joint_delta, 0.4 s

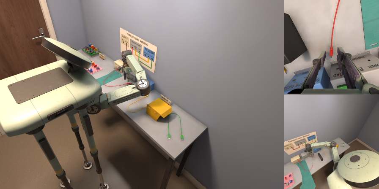R joints 32 102 -78 105 -76 99 -86, 666 175 61, 0 0 -100, 32 95 0, 33. Torso joints 546. Base. Camera -142 -830 1044, 53 52 -67, 74 -67 5

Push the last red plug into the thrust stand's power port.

R505462469520464476514492 T501
